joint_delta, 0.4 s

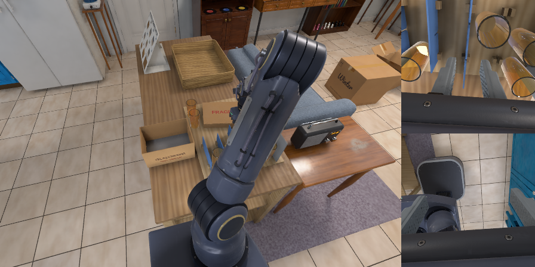R joints -10 4 -2 63 -22 114 -1, 370 -318 594, 0 0 -100, 0 -100 0, 110. L joints 14 30 -54 100 21 44 18, 292 549 186, 0 0 -100, 100 1 0, 32. Torso joints 582. Base. Head 76 52. Camera -9 74 829, 15 60 -78, 97 -25 0

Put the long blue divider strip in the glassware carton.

L574570581524564402450500 B500500500
